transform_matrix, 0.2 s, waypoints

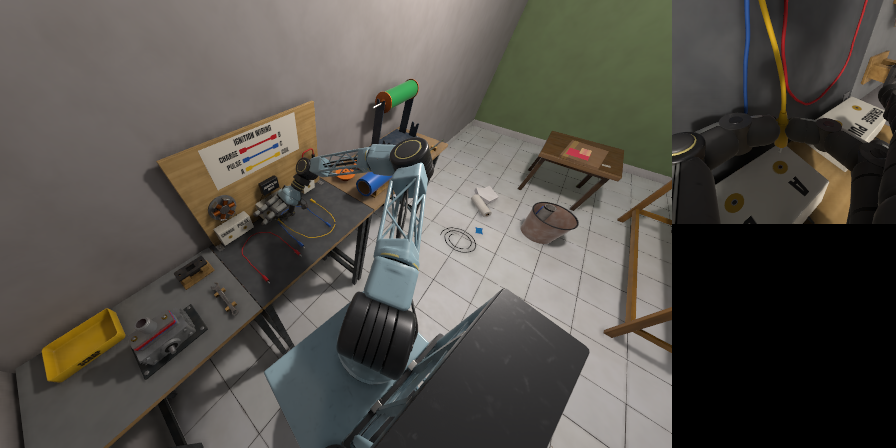R 733 -75 52, 1 70 -71, -12 71 70, 4, tips 0 -16 157, 30 95 176, 0 11 160, -30 102 174. Base. Camera 2 154 829, 52 -41 -75, -62 -78 0
matrix: -0.992 -0.122 0.012 0.733 -0.079 0.707 0.703 -0.075 -0.094 0.696 -0.711 0.052; gripper: 0.004; thumb: 0.000 -0.016 0.157; index: 0.030 0.095 0.176; middle: 0.000 0.011 0.160; ring: -0.030 0.102 0.174
base: 0.000 0.000 0.000

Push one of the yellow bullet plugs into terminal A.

matrix: -0.993 -0.114 0.005 0.739 -0.074 0.675 0.734 -0.072 -0.087 0.729 -0.679 0.048; gripper: 0.000; thumb: 0.000 0.000 0.147; index: 0.030 0.093 0.177; middle: 0.000 -0.015 0.142; ring: -0.030 0.107 0.171
